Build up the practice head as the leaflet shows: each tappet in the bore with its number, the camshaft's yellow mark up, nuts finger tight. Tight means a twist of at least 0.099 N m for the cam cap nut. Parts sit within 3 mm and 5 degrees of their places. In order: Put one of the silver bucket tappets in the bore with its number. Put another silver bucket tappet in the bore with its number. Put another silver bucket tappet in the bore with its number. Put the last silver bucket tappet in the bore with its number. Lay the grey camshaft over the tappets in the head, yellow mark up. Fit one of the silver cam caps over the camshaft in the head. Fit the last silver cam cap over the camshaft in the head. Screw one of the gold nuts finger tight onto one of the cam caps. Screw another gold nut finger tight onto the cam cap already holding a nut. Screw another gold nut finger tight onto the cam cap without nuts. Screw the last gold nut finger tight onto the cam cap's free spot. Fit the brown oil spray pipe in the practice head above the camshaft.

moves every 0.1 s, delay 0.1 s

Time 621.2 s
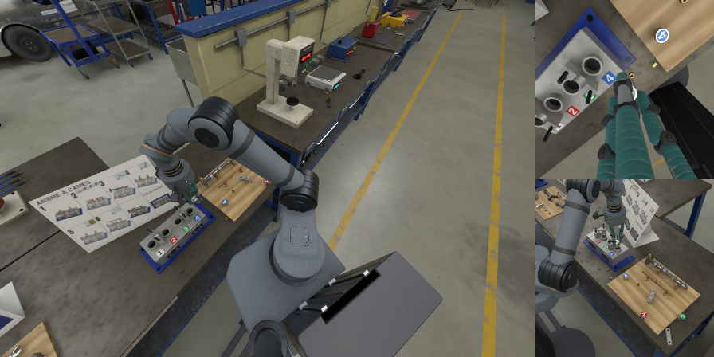C554 R417661341501600501562499579029e466558330

R460494464
R460494464
R460493464
R460494464
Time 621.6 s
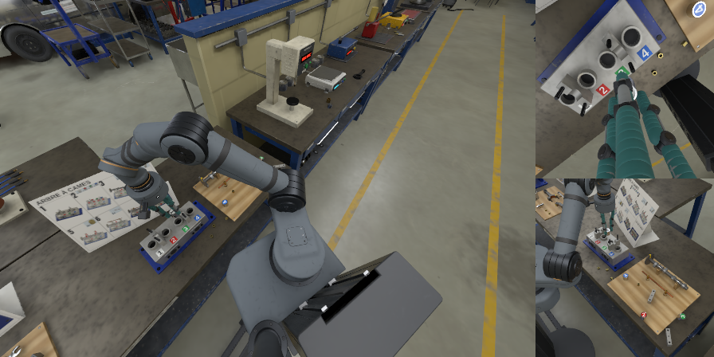C554 R399658325501600501561499579029e453562321

R460496464
R462505465
R466516468
R476531478499500501500
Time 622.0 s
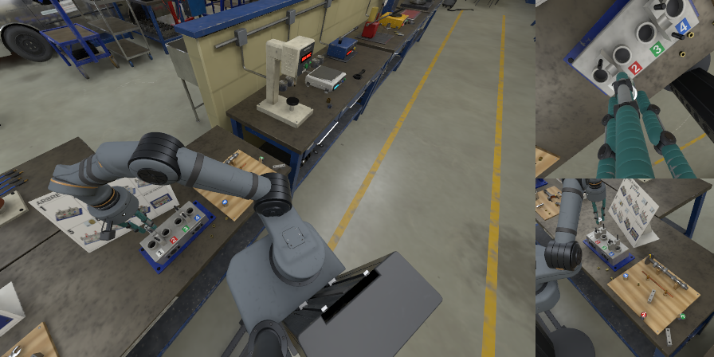C554 R384656312501600501562499579029e438568311

R487542489
R496539498
R500529500e500519502
R501517501500500501500e501512502
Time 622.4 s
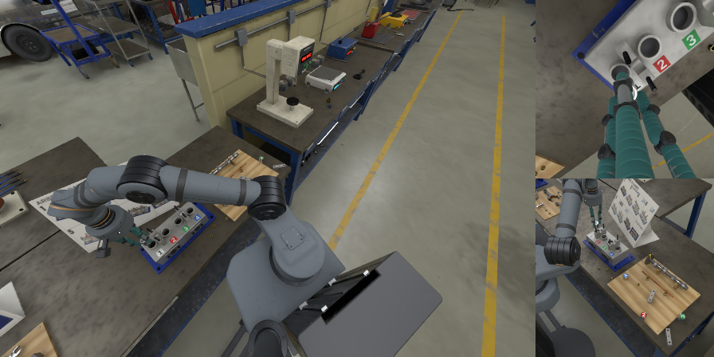C554 R375672303501600500562499579029e429578307

R501509501
hold
R500501500
hold
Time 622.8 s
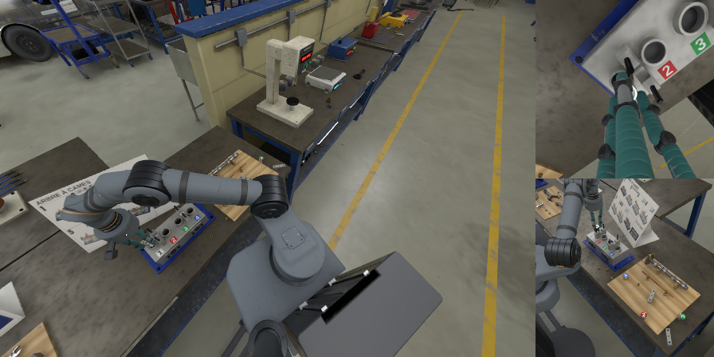C554 R375677304500600500562500579029e429582308

hold
R498503500501500500500
R497506500501500501500
R498508500501500501500
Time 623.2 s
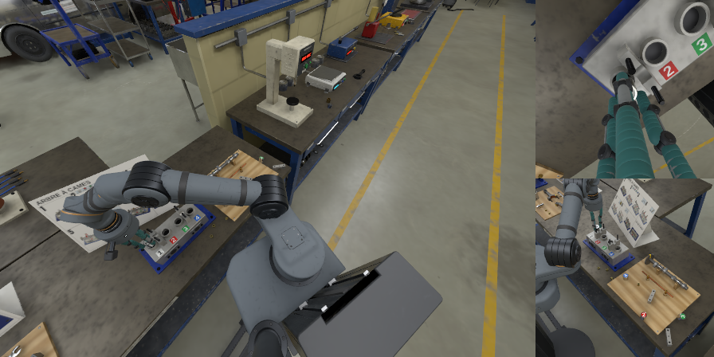C554 R375678303500600500562500579029e429582307

R500508500
R500510501
R500511500
R500508500
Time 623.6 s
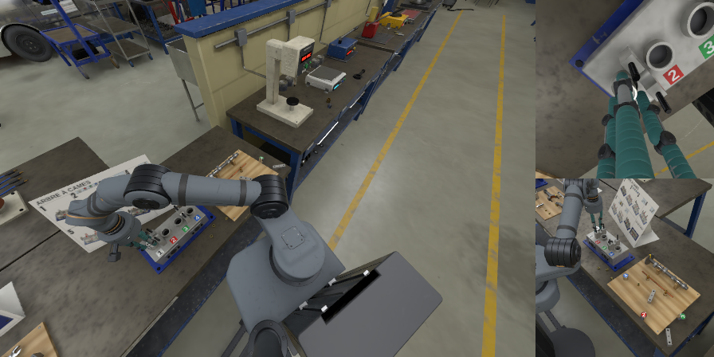C554 R374681304499600501562499579029e428584307

R500505500
hold
hold
hold
R500500500500499500510
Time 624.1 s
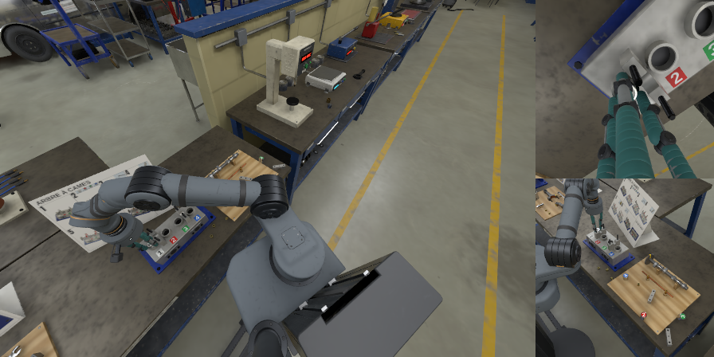C554 R374684303499600501562499579029e428586307

R500500500500498500507
hold
hold
hold
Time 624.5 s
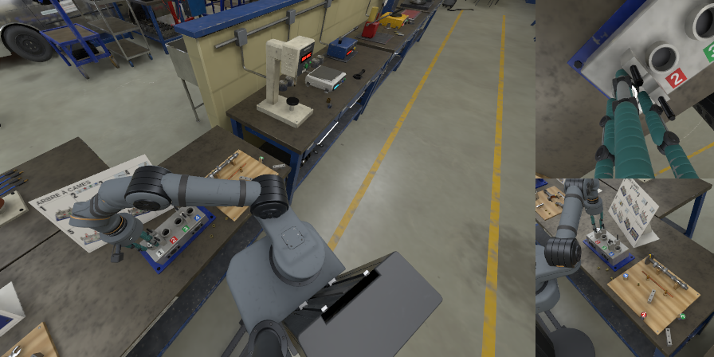C554 R374684303499600501560499580036e428586307

hold
R500488500
R500474500
R501460501
R504453502
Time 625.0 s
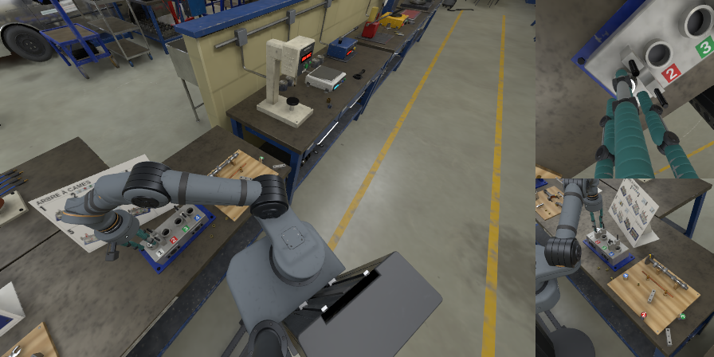C554 R374677304499600501560500580036e429582307

R510451507
R519455514500499499514
R530466522500493499500
R538478528500488499500
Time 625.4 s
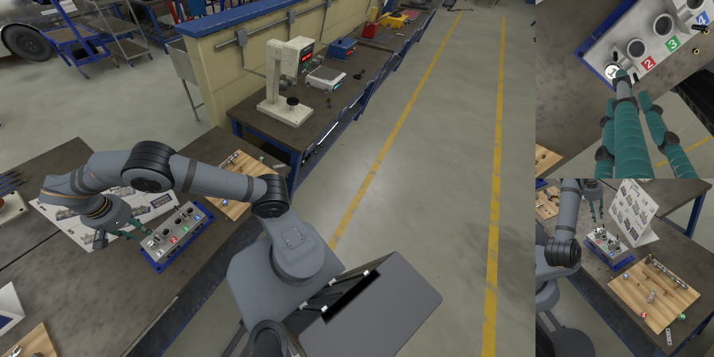C554 R380656308498600501559500581040e436569309

R543490532500487499500
R543497533500488498500
R544500533500489498500e537489520
R544500532499489499500e537488519
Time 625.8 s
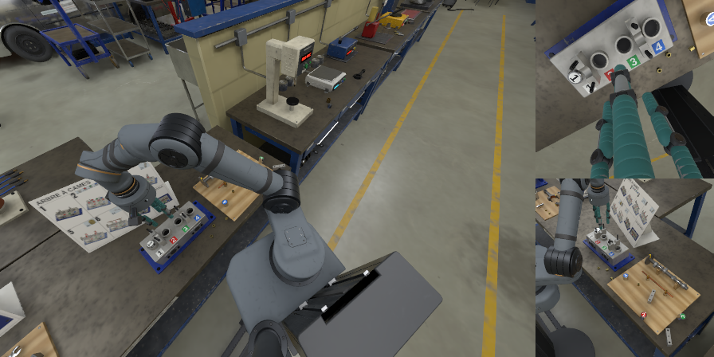C554 R398653321499600501542499591050e452559318

R545500533499489499500e536486518
R544500533500490499500e535487516
R543500532500490499500e534489515
R544500532500490499500
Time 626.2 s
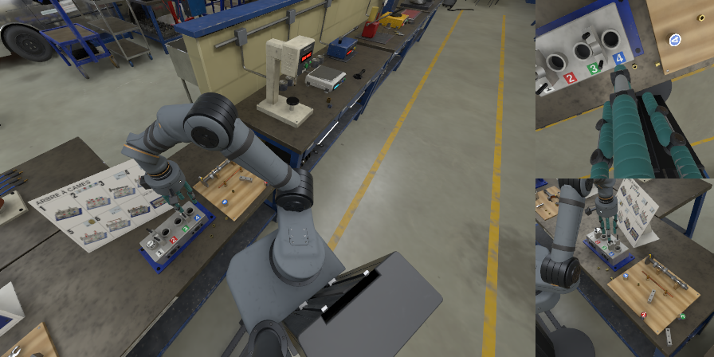C554 R418652336498600501527499596050e469553325

R544499533500489499500
R543500533500489499500
R543500533500490499500
R544500533500490499500
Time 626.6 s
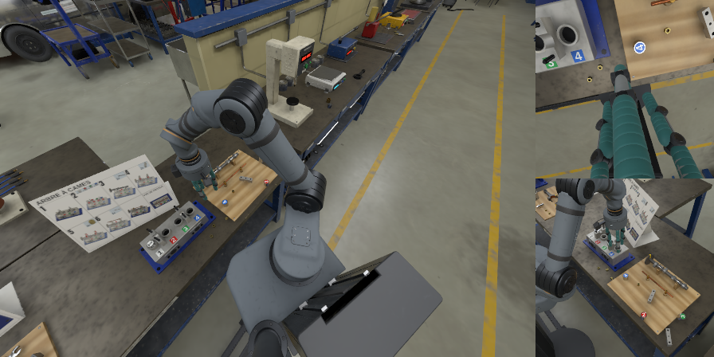C554 R437653350499600501511499599050e483549331

R544500532500490499500
R544500533500489499500
R543500533500489499500
R543500532500490499500
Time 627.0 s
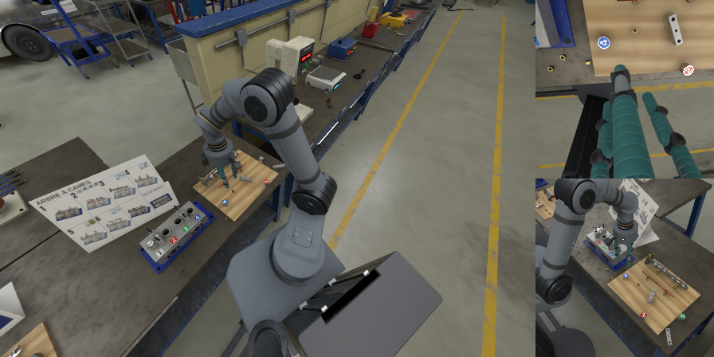C554 R454653362499600501497499600050e496546336

R544500532500490499500
R543500532500489499500
R544502533500487499500
R542506532500486500500
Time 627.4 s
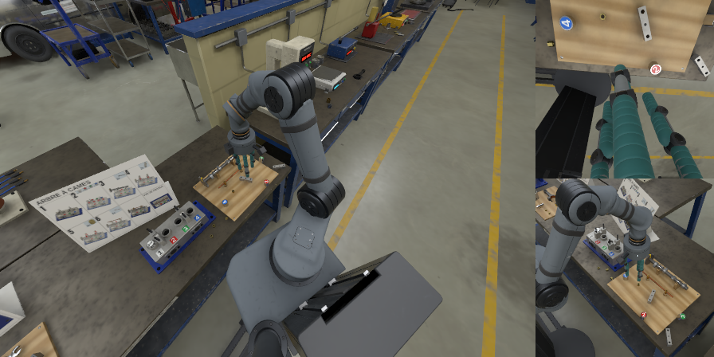C554 R475653378500600500478500598050e507546342

R539516530500489500500e518511518
R535527527501492499500e514517519
R527539520501495499500
R517547513
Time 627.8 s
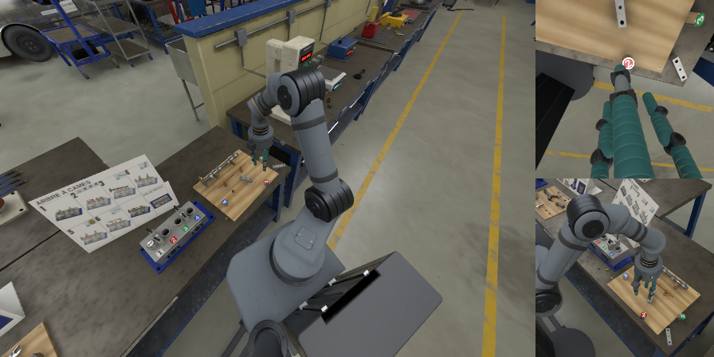C554 R490659389500600499465500594050e515550350

R508550507
R502549502
R500541499
R499529499
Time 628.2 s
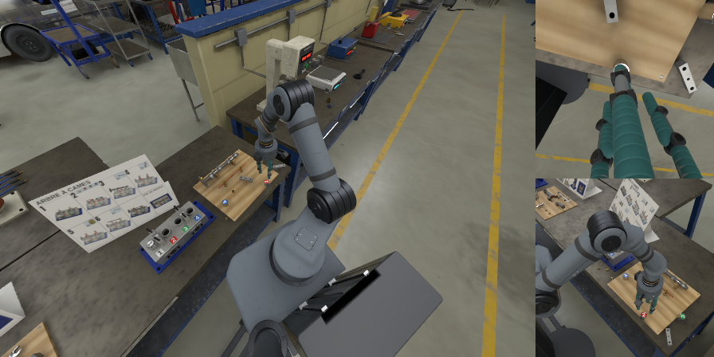C554 R495682393500600499463501593050e513562360

R498517499
R499509500
hold
R500501500
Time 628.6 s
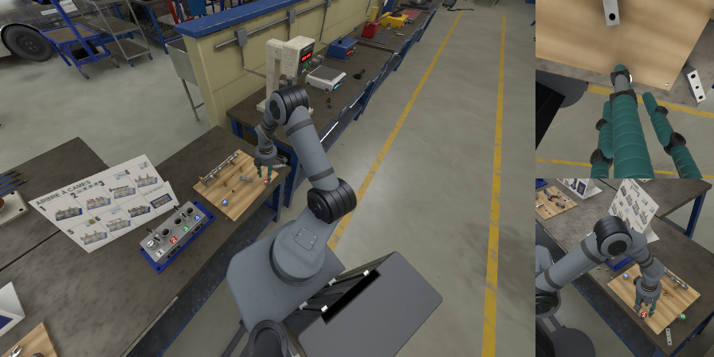C554 R495689393500600500463500593050e511567363

hold
hold
R500509499500499500500
R500518499
R499520499500499501500
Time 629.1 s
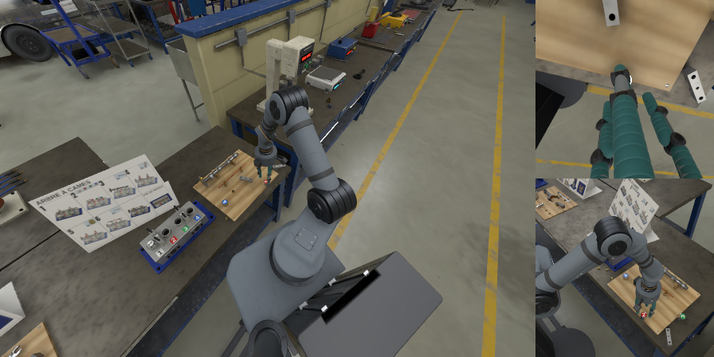C554 R495691393500600500463500593050e511568364

R499517500501499501500
R500514500
R501512500500500500469
R500508500500501500500
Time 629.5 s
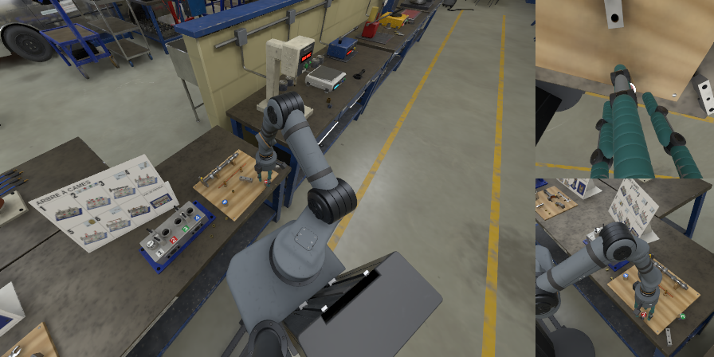C554 R495698392499600500461499592050e509574366

R500503500500502500500
hold
hold
hold
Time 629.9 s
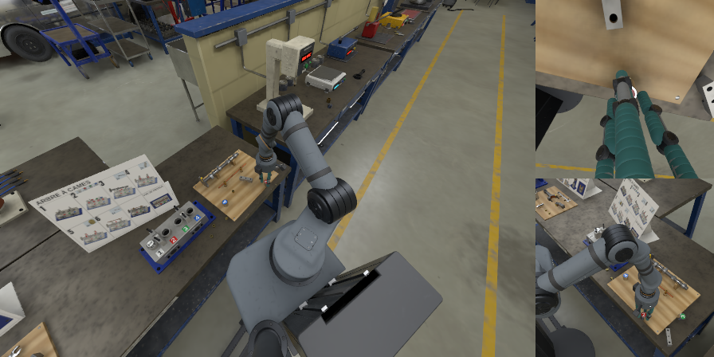C554 R495700392500600500463500593035e509575367

hold
hold
hold
R500488500
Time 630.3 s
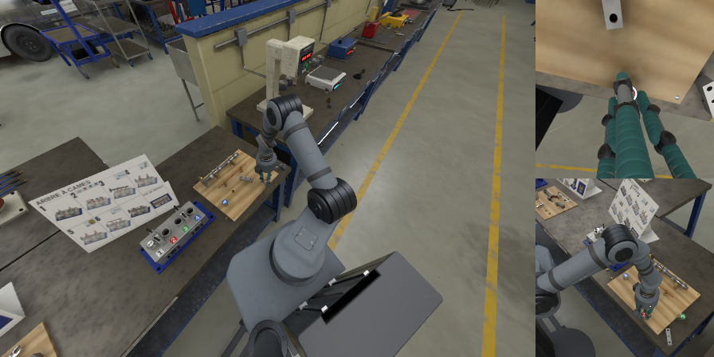C554 R495700392500600500463500593029e509575367

R499474500
R497460498
R493452495
R482455487
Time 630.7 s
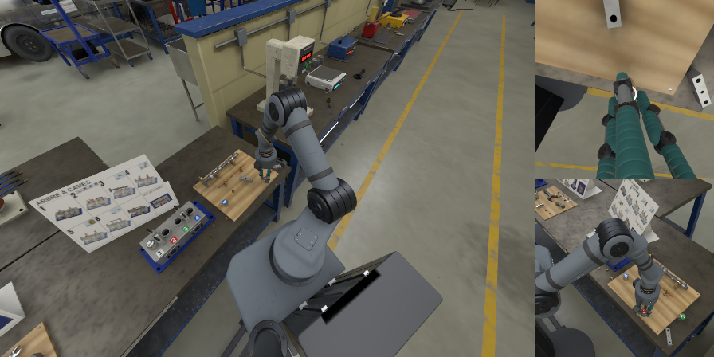C554 R494690392499600501463499593029e510567363

R470463479
R461475473e482484476
R456485469e477491479
R454491468e475495481
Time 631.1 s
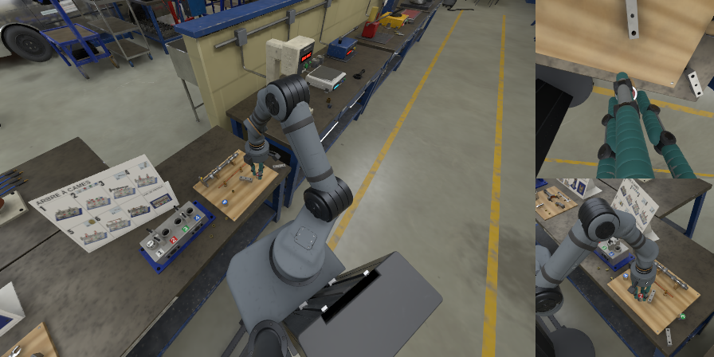C554 R483674384499600501463499593029e507556353

R453491469
R454492468
R455492468
R455492468
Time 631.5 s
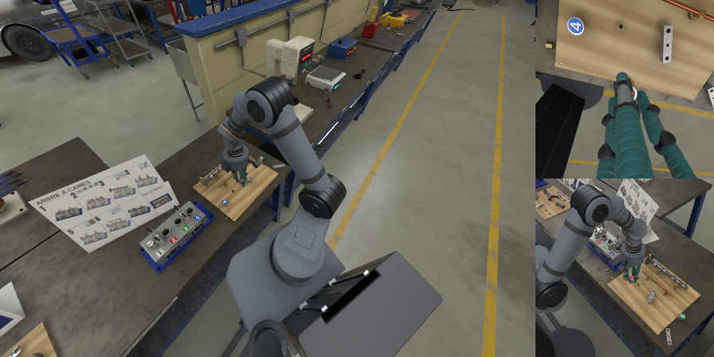C554 R463670371500600501463499593029e495554345

R455491469
R454491469
R455492469
R455492468
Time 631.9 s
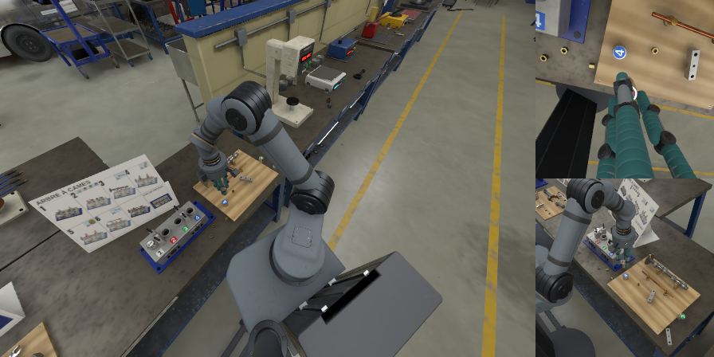C554 R444666357500600500463499593029e484554338

R455492468
R455492468e471508485
R455492469e473508484
R454492469501500501500e469510483
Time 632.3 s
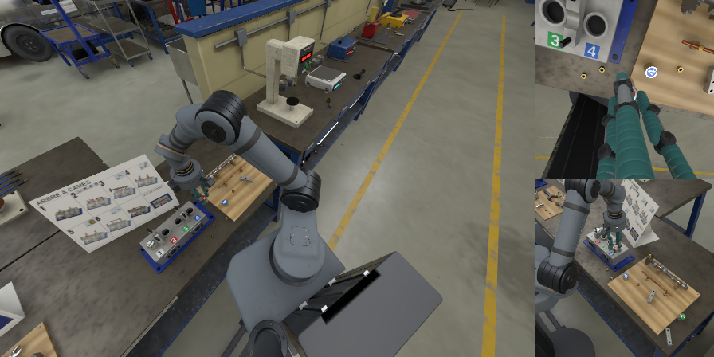C554 R426663345500600500463500593029e471556331

R454492469
R455491468
R455493468
R455498469
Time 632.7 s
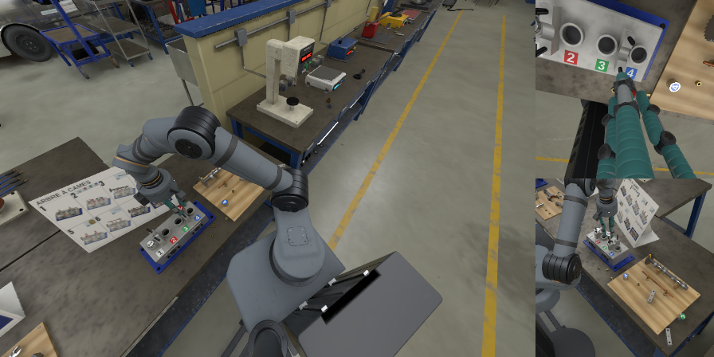C554 R407660331500600501463499593029e457560323

R457506471
R468523478
R481538487
R492538496
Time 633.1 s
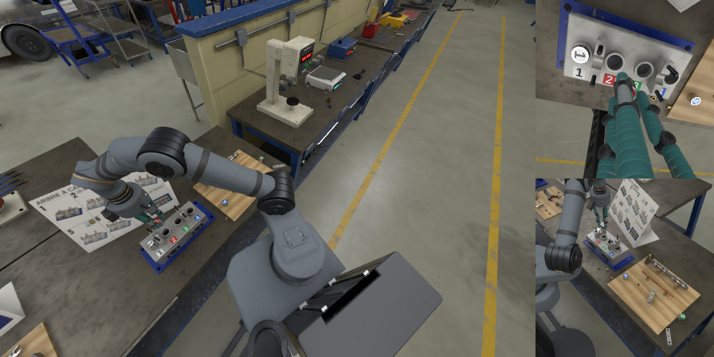C554 R388661319500600501463499593029e441568316

R498529500
R501518501
R502510501
hold
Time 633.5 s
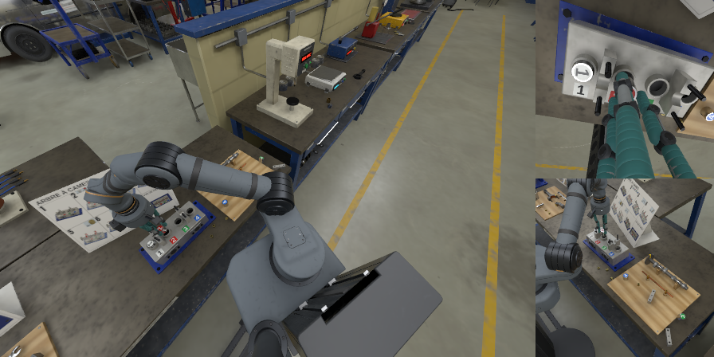C554 R384676316499600501463499593029e437575315

hold
hold
R500504500
R500508500
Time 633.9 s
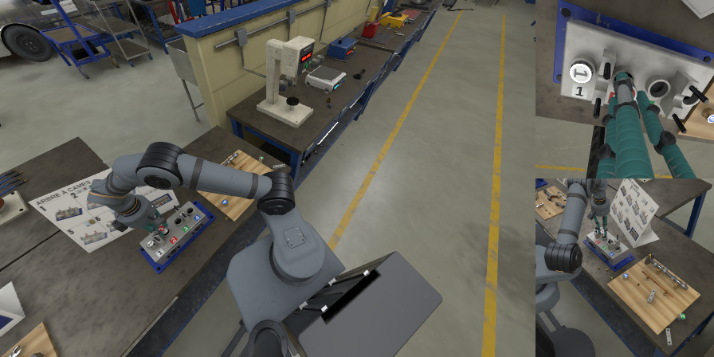C554 R384677316499600501463499593029e437576315

R500510500499500501500
R500509500
R501510501
R500511500
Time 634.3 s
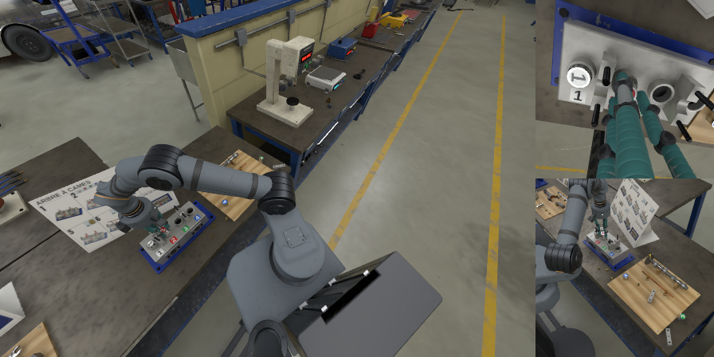C554 R384681316498600500463499593029e436578316

R500509500
R500505500
hold
R500501500
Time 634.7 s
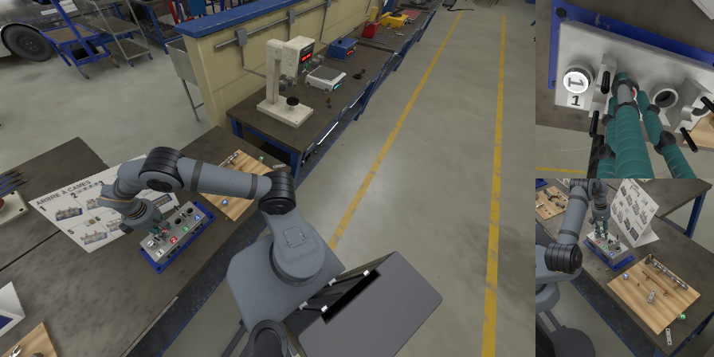C554 R385684316498600500463499593029e436580316

hold
hold
R500501500500499500510
R500500500500498500508
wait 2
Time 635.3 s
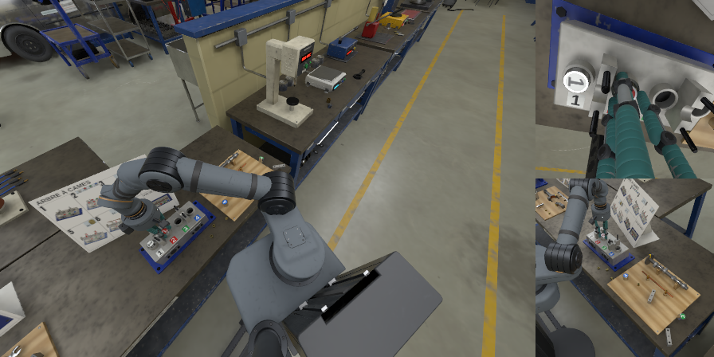C554 R384684316498600500462499593030e436580316

hold
hold
hold
R500488500
R501474501e508487501
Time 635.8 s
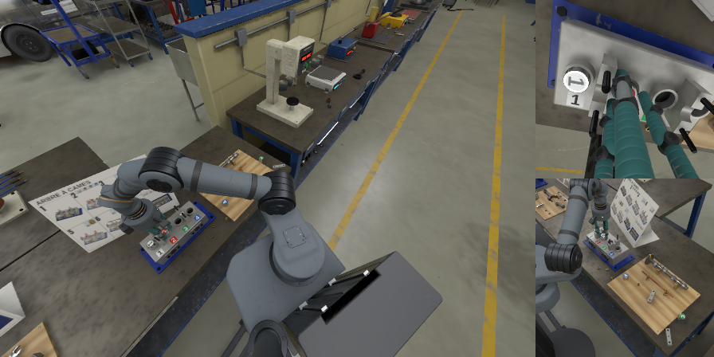C554 R384684316498600500462499592037e436580316

R504461505
R510457510500499500513
R520466522500497500500
R529481533499496501500
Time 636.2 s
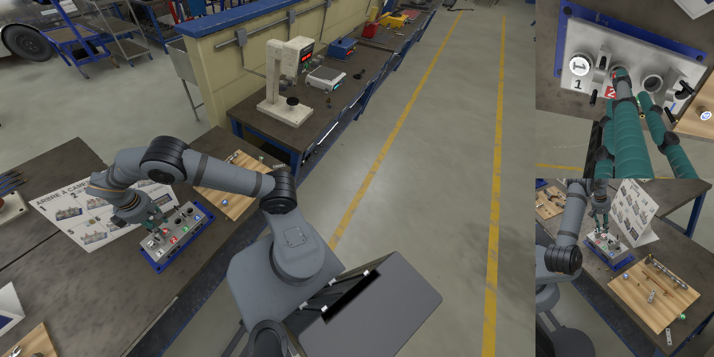C554 R386669319498600500461499592037e441571317

R534493541499495501500
R536501542499495501500
R535504541499495501500
R535504541500495502500
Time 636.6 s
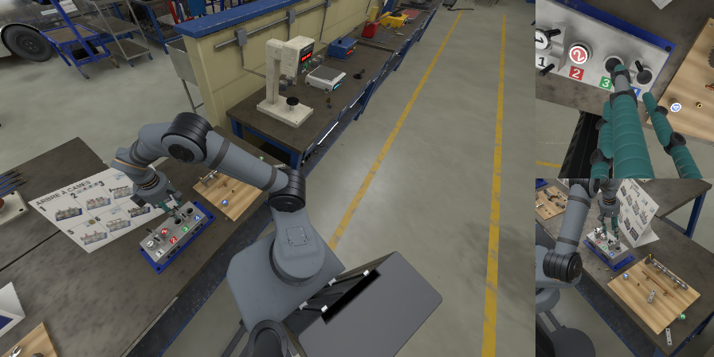C554 R400665335495600499455499589050e454563327

R535503541500496502500
R536503541499496501500
R535504542499495501500e529499523
R535504542500495502500e528503523
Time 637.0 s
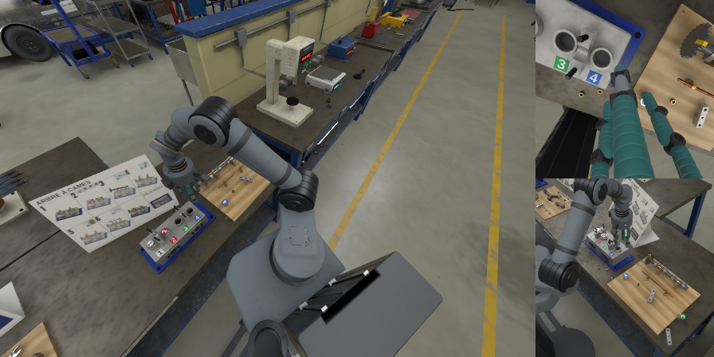C554 R414666350493600498449498586050e467561337

R535503541500496502500
R536503541500496502500
R535504542500495502500
R535504542499495501500
